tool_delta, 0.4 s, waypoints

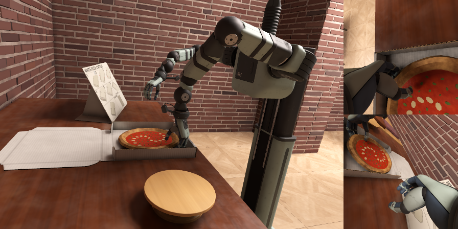R -76 270 1181, -8 99 -11, -61 -13 -78, 34, tips 13 16 105, 18 62 106, 4 63 105, -11 63 102. L 36 376 858, -50 82 26, -72 -57 40, 36, tips 13 -15 104, 18 -64 105, 3 -64 105, -10 -64 102. Base. Camera 1207, 3 29 96, 99 -10 0

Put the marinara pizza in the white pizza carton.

R500500500501500500499t500501500i500500500m500500500r500500500 L500489494504500500501t500499500i500501500m500500500r500500500 B500500500
